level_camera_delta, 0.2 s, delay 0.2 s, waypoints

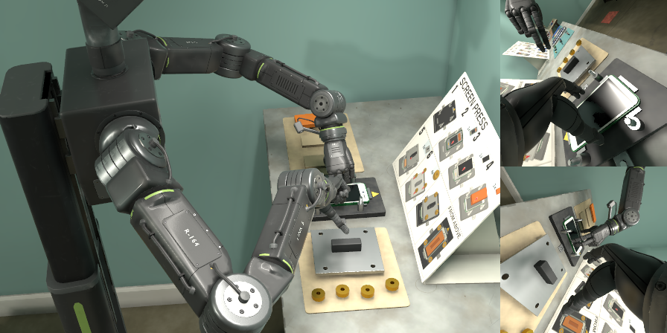R 133 861 1000, 57 82 2, -3 0 100, 81, tips 13 -11 103, 20 89 104, 5 90 105, -8 34 55, -18 33 50. L 144 950 1199, 11 99 0, -4 0 100, 78, tips 13 6 104, 20 -85 105, 5 -85 105, -8 -34 53, -18 -33 48. Base. Camera 992, -4 59 81, 100 7 0

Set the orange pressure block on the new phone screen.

R500500501t500500500i500500500m500500500r500500500l500500500 L496479568502492491501t500501500i500499500m500499500r500500502l500500500 B501500500
